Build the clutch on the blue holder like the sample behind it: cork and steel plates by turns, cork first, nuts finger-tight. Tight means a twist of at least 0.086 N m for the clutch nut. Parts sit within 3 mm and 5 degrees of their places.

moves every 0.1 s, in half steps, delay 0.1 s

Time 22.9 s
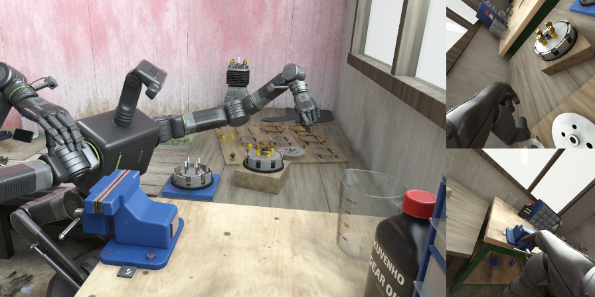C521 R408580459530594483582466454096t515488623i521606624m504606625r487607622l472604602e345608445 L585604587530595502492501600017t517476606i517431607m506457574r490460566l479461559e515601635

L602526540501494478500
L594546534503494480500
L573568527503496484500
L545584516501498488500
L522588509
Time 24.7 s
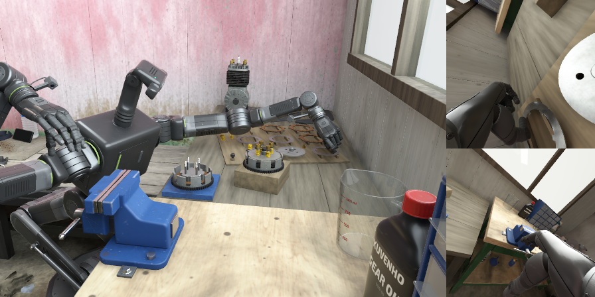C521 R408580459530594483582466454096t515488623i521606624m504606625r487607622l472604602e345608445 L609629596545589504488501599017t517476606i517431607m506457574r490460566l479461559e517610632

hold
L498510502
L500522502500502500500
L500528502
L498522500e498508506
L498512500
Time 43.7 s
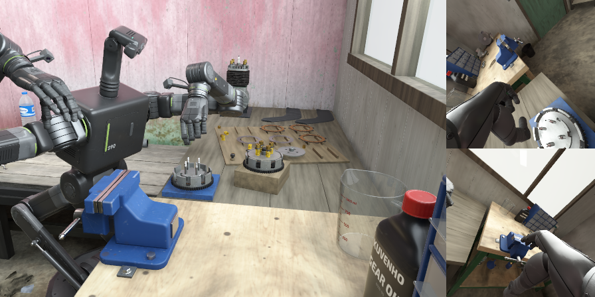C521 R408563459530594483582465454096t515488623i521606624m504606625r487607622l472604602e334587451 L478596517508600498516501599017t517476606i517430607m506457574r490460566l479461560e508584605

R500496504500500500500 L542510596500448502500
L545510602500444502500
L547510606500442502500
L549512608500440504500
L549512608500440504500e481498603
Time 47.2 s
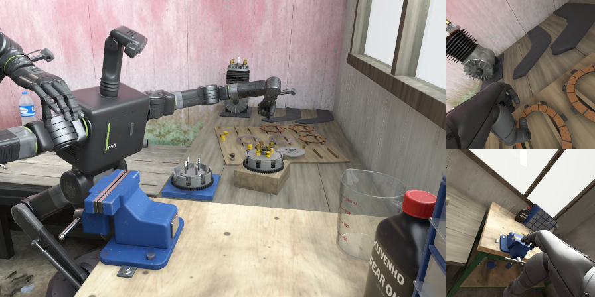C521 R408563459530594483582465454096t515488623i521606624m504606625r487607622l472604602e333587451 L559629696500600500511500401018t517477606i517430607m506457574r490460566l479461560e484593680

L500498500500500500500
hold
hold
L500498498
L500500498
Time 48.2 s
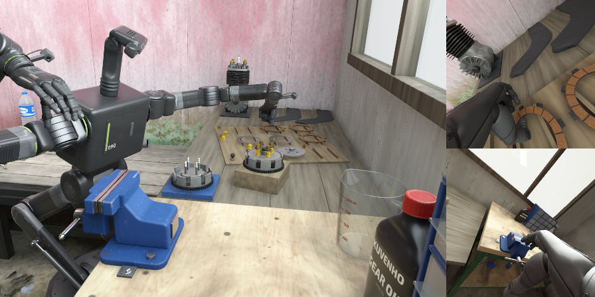C521 R408563459530594483582465454096t515488623i521606624m504606625r487607622l472604602e333587451 L559634696500600500511500401018t517477606i517430607m506457574r490460566l479461560e484594680

L500502500
L500498500
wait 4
L498496496
hold
hold
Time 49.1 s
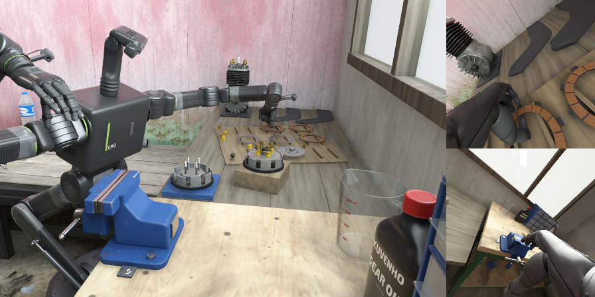C521 R408563459530594483582465454096t515488623i521606624m504606625r487607622l472604602e333587451 L559635695500600500511500401018t517477606i517430607m506457574r490460566l479461560e484594680

hold
L498498500t500497500i500502500
Lt500495500i500505500
hold
Li500504500
Lt501498500i501505500
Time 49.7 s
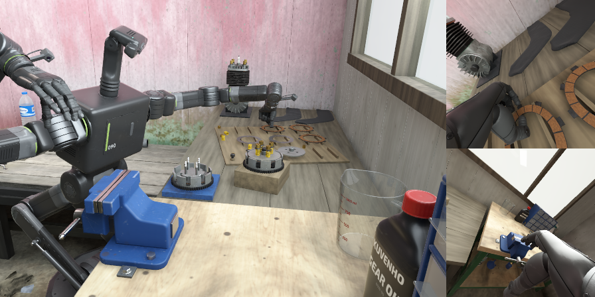C521 R408563459530594483582465454096t515488623i521606624m504606625r487607622l472604602e333587451 L559635695500600500511500401011t517472606i518435607m506457574r490460566l479461560e484594680

Lt501498500
Lt500497500i500505500
Lt500500499i500501499
Lt500498498i500502498m500500499r500500498l500500499
Lt500495497i501505497m500500497r500500497l501500497
hold
L498490498t500495498i501506498m500500497r500500497l501499497
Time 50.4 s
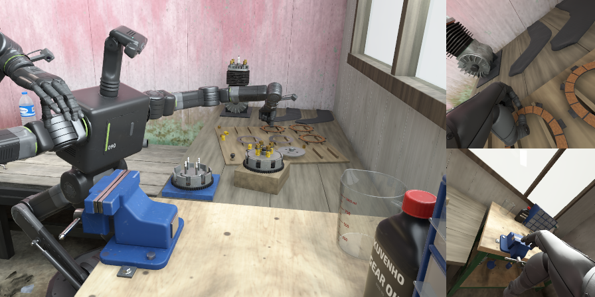C521 R408563459530594483582465454096t515488623i521606624m504606625r487607622l472604602e333587451 L559635695500600500511500401007t518469606i518438607m507457572r490460564l479461558e484594680

L498482500m500500497r500500497
L498476500i501507498m500500497l500500498
L498474500m500500497r500500497l500500498
L500460498t500497498i501505498m500500497l500500498
L496448492500502500500
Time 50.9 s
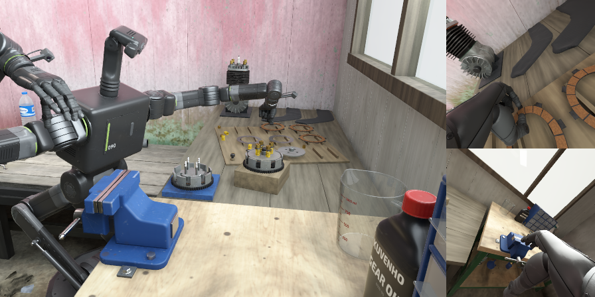C521 R408563459530594483582465454096t515488623i521606624m504606625r487607622l472604602e333587451 L559631695500600500511500401006t518469607i518439608m507456567r490460560l479460554e484593679

L484446461500512500500t500498498i501504498m500499499r500499499l500499499
L471454429500522500500e479484521
L466468419500524500500e477478523
L469482431500520500500e479476519
Re500500500 L473490437500518500500e483476513
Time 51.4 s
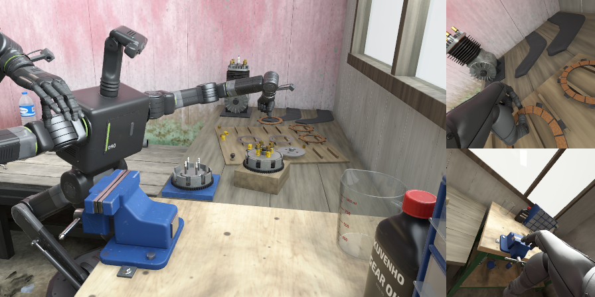C521 R408562459530594483582465454096t515488623i521606624m504606625r487607622l472604602e333587451 L554620683500600500498500400007t518469607i518439607m507456566r490459559l478459553e481589683

L473490439498518500500e486476511
Re506502498 L471490433498520500500m500500501r500499501l500501501e488476509
L469486431498522500500e490476504
Re502502500 L467488427500524502500e492476502
L462480412500528500500e494470498
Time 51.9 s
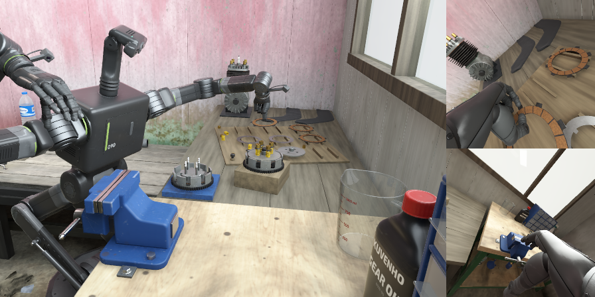C521 R408563459530594483582465454096t515488623i521606624m504606625r487607622l472604602e333587451 L549619669500600500484500401007t518469607i518439607m507456567r490458559l478460554e478585684

L458484400500530500500e502468492
L455482390498534500500e507468488
L455482388498534502500e515468481
L455482388498534502500e521472477
L455482390500534502500
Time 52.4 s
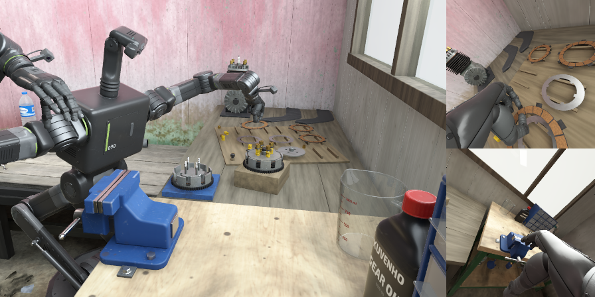C521 R408562459530594483582465454096t515488623i521606624m504606625r487607622l472604602e334587451 L538615642501600500456501410007t518469607i518439607m507456567r490458560l478460554e480576681

L453484388500536500500e530472465
L455484386498536500500
L455486386498536502500
L455484386498536502500e531448441
L453484386498534500500e527440435
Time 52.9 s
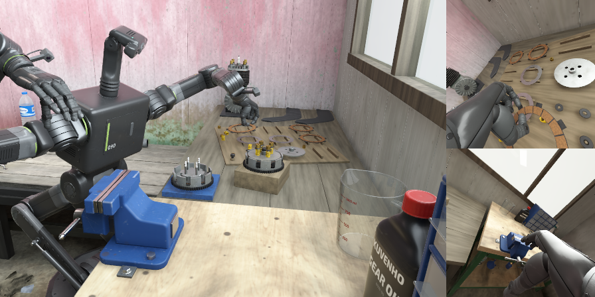C521 R408563459530594483582465454096t515488623i521606624m504606625r487607622l472604602e333587451 L526611614500600501431501428007t518469607i518439607m507456567r490458560l478460554e488566669

L455484390498534500500e523442431
L455486388498536500500e523448425
L455486388498536502500e522454419
L455486388498534502500e518456415
L455488390498534502500e516462413
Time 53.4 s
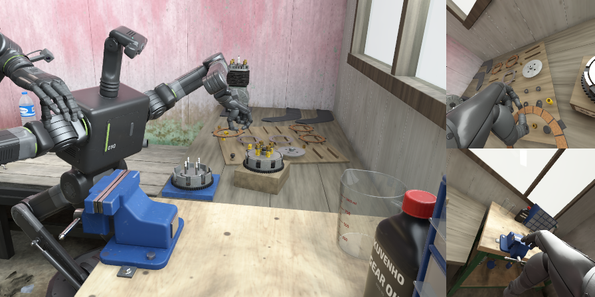C521 R408563459530594483582465454096t515488623i521606624m504606625r487607622l472604602e334587451 L515608586500600501413500451007t518469607i518439607m507456567r490458560l478460554e494553650

L455490392498534500500e512468411
L455488392498534500500e508470412
L453488392498536500500e504476410
L453488390498536500500e500478410
L455490392498534500500e496484410
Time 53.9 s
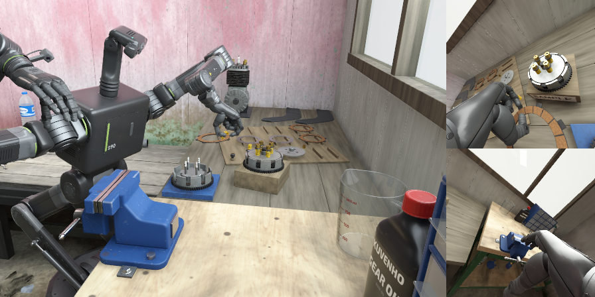C521 R408563459530594483582465454096t515488623i521606624m504606625r487607622l472604602e334587451 L504606558500600500402500479007t518469607i518439607m507456567r490458560l478460554e495546627

L455490390498534500500e494488408
L455488392498534500500e490492412
L455494396498534500500e488496416
L464526421500526500500
L478556449498518500500
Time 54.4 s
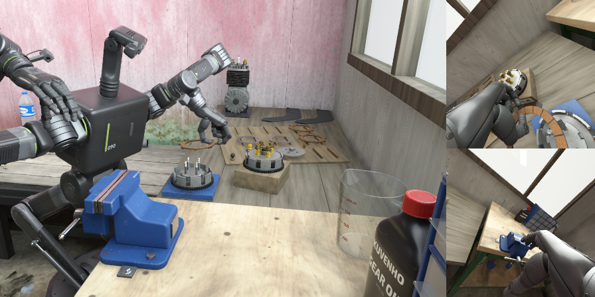C521 R408563459530594483582465454096t515488623i521606624m504606625r487607622l472604602e334587451 L493605531500600500400500508007t518469607i518439607m507456567r490458560l478460554e493544606

L491568478e521542467
L496556494
L498530502
hold
hold
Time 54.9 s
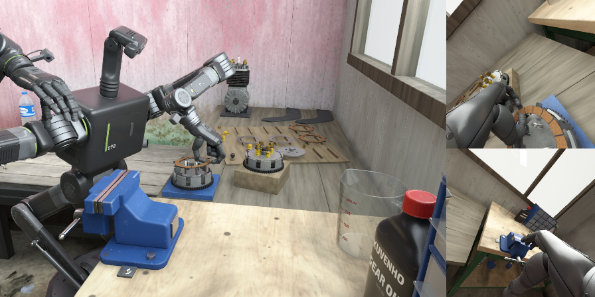C521 R408563459530594483582465454096t515488623i521606624m504606625r487607622l472604602e334587451 L491617526500600500401500513007t518469607i518439607m507456567r490458560l478460554e496551601

L500498504
hold
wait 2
L500498504
L500498506
hold
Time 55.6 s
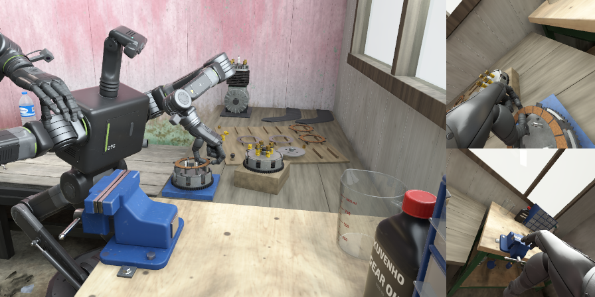C521 R408563459530594483582465454096t515488623i521606624m504606625r487607622l472604602e334587451 L491617527500600500401500513007t518469607i518439607m507456567r490458560l478460554e497551601

hold
hold
L498506500506498498500
L498516500510496496500
L498526500510496496500
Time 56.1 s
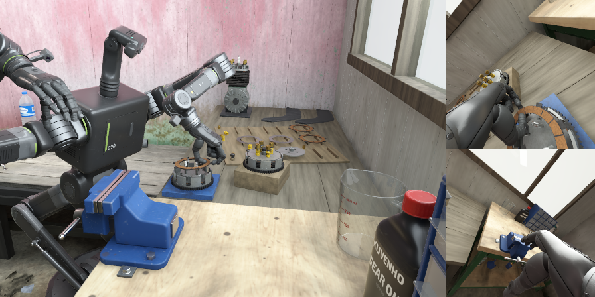C521 R408563459530594483582465454096t515488623i521606624m504606625r487607622l472604602e334587451 L491619527502600503401501512007t518469607i518439607m507456567r490458560l478460554e496551599

L498528502
L498526502502498500500
L498520502
hold
hold
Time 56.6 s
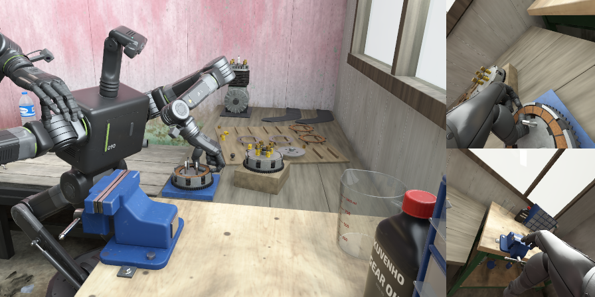C521 R408563459530594483582465454096t515488623i521606624m504606625r487607622l472604602e334587451 L491625527502600506401502510007t518469607i518439607m507456567r490458560l478460554e496554595

hold
Li500503499
Lt500499500i500501500
L498496504t500501500i500499500
Lt500502500i500499500
L498494502t500502500i500498500
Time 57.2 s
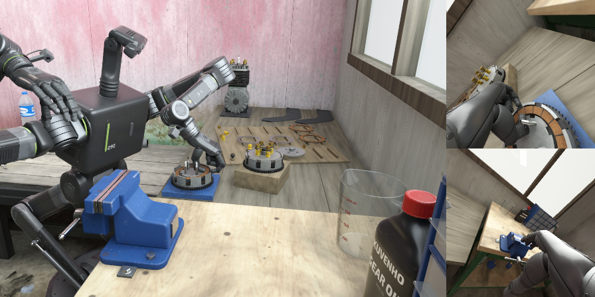C521 R408563459530594483582465454096t515488623i521606624m504606625r487607622l472604602e334587451 L490625527502600506401502510009t518470607i518438608m507456567r490458560l478460554e496554595

L500492502t500503500i500497500
L500476502t499506501i499493500m500501503r500500502l500500502
L500458502t499505500m500501505r500502503l500500503
L498446502t499503499m500501505r500502504e486472511
L498444504m500500504
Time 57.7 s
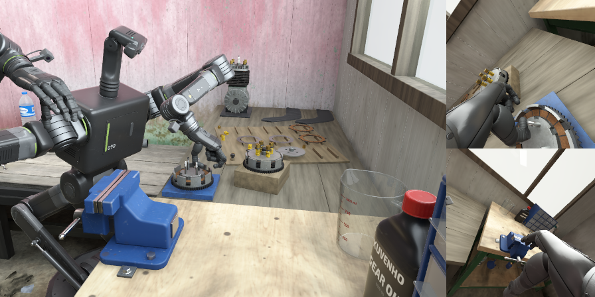C521 R408563459530594483582465454096t515488623i521606624m504606625r487607622l472604602e334587451 L490618527502600506401502510018t517477607i517430608m507457571r490460563l478460556e495551597

L498462504r500500502l500500502
L500482502m500500502r500500502
hold
Ll501501502
Lr500500501
L498484502t500499500
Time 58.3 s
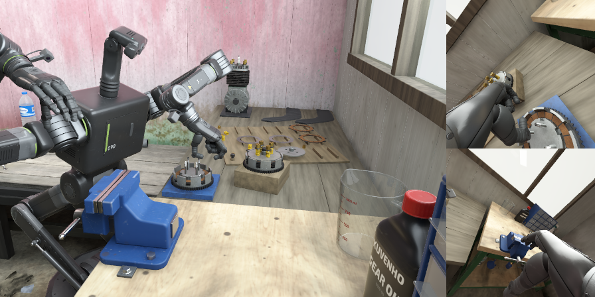C521 R408563459530594483582465454096t515488623i521606624m504606625r487607622l472604602e334587451 L490613527502600506401502510018t517477606i517430608m507457574r490460565l478461559e494548598

L498456502
L507428512500504500500
L517416529500510500500
L536424552498518500500e506482586
L553450576498528500500e517500619
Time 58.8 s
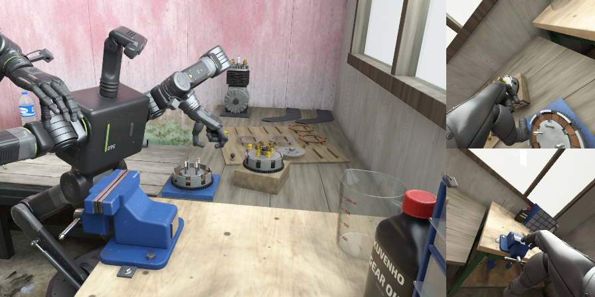C521 R408563459530594483582465454096t515488623i521606624m504606625r487607622l472604602e334587451 L492600530503600506401502515017t517476606i517430608m507457574r490460566l479461560e493544608

L564476591496534502500
L568492597496536502500
L568502597498536502500
L566506595498536502500e502564634
L566508595498536502500e488564627
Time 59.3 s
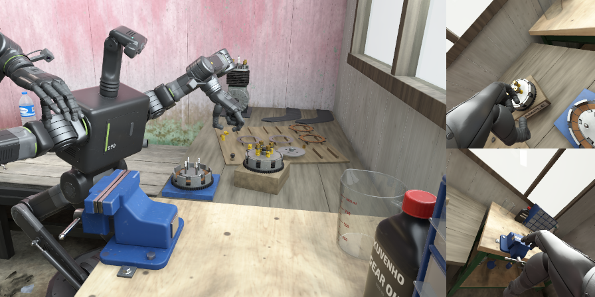C521 R408563459530594483582465454096t515488623i521606624m504606625r487607622l472604602e334587451 L509596552502600502409501542017t517476606i517430608m507457574r490460566l479461560e498556643

L566508595498536500500
L568510597498538502500
L568510597500536502500
L568510597500536502500
R498498502 L568512595500538500500
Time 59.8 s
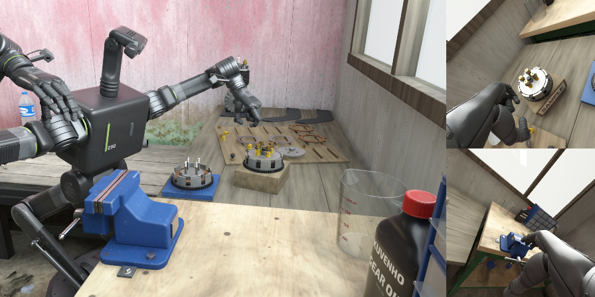C521 R408563459530594483582465454096t515488623i521606624m504606625r487607622l472604602e334588451 L526598575500600501427500568017t517476606i517430608m507457574r490460566l479461560e492572668

L568512595500538500500e468540551
L568512593500536500500e474526537
L566512593500536500500
L566514593500536500500
L566516593500536498500
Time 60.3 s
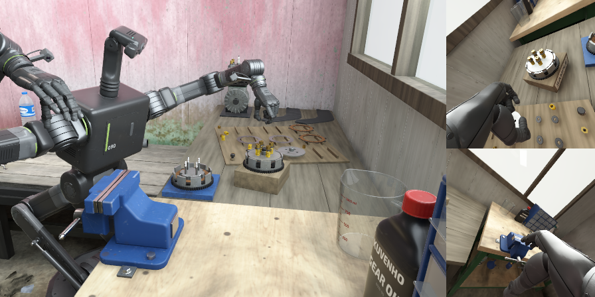C521 R408563459530594483582465454096t515488623i521606624m504606625r487607622l472604602e334588451 L543602598499600500451500587017t517476606i517430608m507457574r490460566l479461560e486580676

L568516595500538498500
L566516593500538498500
L566516591502536498500
L562530585502534498500
L557550578502530500500e532496457
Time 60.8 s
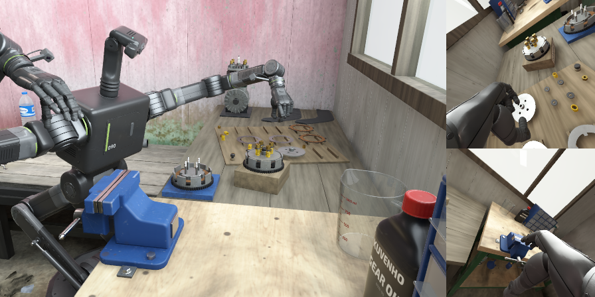C521 R408563459530594483582465454096t515488623i521606624m504606625r487607622l472604602e334588451 L560607621500600499480501598017t517476606i517430608m507457574r490460566l479461560e491581671

L543574562502524500500
L526586539502514498500
L511584520500508498500
L502568508
L500542502
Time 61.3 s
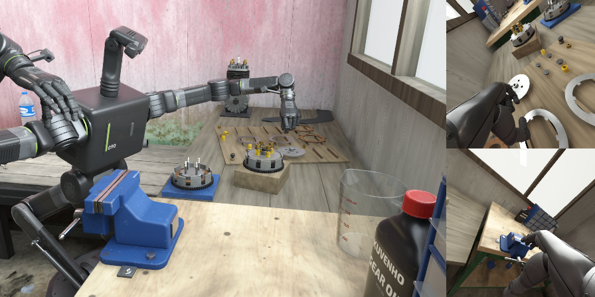C521 R408563459530594483582465454096t515488623i521606624m504606625r487607622l472604602e334588451 L567624632500600500495500600017t517476606i517430608m507457574r490460566l479461560e495585667

L498520500
hold
hold
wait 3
L498496498
hold
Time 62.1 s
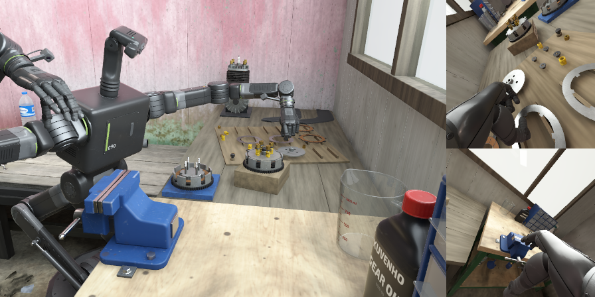C521 R408563459530594483582465454096t515488623i521606624m504606625r487607622l472604602e334588451 L568630632500600500495500600017t517476606i517430608m507457574r490460566l479461560e495587667

L496496498
hold
hold
hold
L502506500500492500500
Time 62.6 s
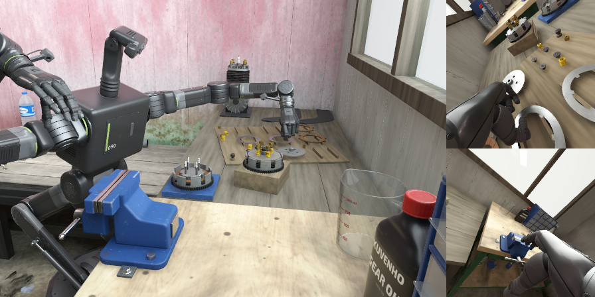C521 R408563459530594483582465454096t515488623i521606624m504606625r487607622l472604602e334588451 L567630631500600500495500600017t517476606i517430608m507457574r490460566l479461560e495587668

L504514502500486500500
L502524502
L500526502500494500500
L500516500
hold
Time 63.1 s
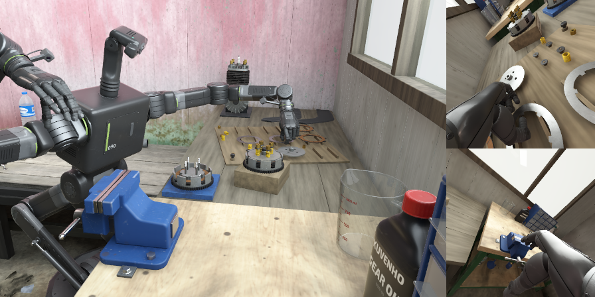C521 R408563459530594483582465454096t515488623i521606624m504606625r487607622l472604602e334588451 L568635632500600500488500599017t517476606i517430608m507457574r490460566l479461560e494589669

L498498500
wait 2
Lt501495500i501505500
hold
Li501505500
Li500505500
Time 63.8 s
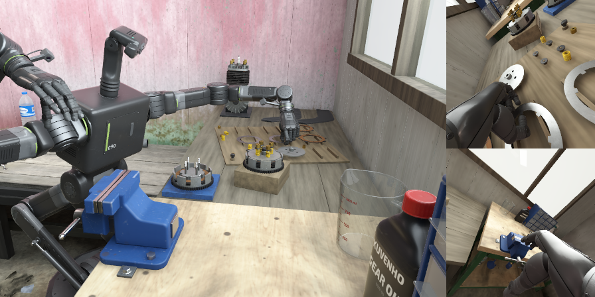C521 R408563459530594483582465454096t515488623i521606624m504606625r487607622l472604602e334588451 L568635632500600500488500599011t517472606i518435608m507457574r490460566l479461560e494589669

Lt500499500i500505500
Lt500498500i500505500
Lt500497500i500501500
Lt500500499i500502499l500500499
Lt500498498i501504497m500500498r500499498l500499498
Lt500495498i501506497m500500497r500500497l501500497
L498494500t501497499i501504498m500500497r500500497l501500497
